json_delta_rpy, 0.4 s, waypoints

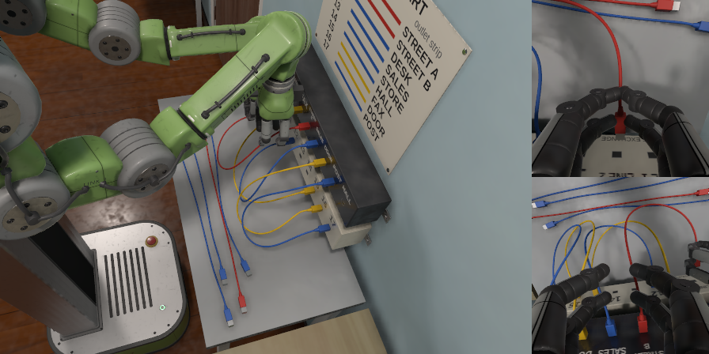R 481 -32 258, 1 1 -100, 15 99 1, 21, tips 19 -19 147, 18 18 146, -18 19 147, -18 -19 147. L 511 148 118, -1 0 -100, 0 100 0, 0, tips 19 4 147, 18 -5 146, -18 -11 146, -18 12 146. Base. Camera 254 -530 925, 23 49 -84, 95 -29 10

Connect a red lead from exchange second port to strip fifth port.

{"right": {"position": {"x": -39.6, "y": -45.5, "z": -31.8}, "rotation": {"roll": -0.4, "pitch": 0.8, "yaw": -16.9}, "thumb": {"thumb_x": -0.8, "thumb_y": -0.8, "thumb_z": -0.5}, "index": {"index_x": 0.0, "index_y": 0.7, "index_z": 0.0}, "middle": {"middle_x": 0.0, "middle_y": 0.4, "middle_z": 0.1}, "ring": {"ring_x": 0.0, "ring_y": -0.4, "ring_z": -0.3}}, "left": {"position": {"x": 15.9, "y": -4.4, "z": -1.0}, "rotation": {"roll": -0.3, "pitch": -0.7, "yaw": -0.2}, "thumb": {"thumb_x": -0.7, "thumb_y": -32.7, "thumb_z": -23.7}, "index": {"index_x": 0.0, "index_y": 41.6, "index_z": -33.5}, "middle": {"middle_x": 0.0, "middle_y": 42.2, "middle_z": -31.1}, "ring": {"ring_x": 0.0, "ring_y": -42.4, "ring_z": -30.2}}}
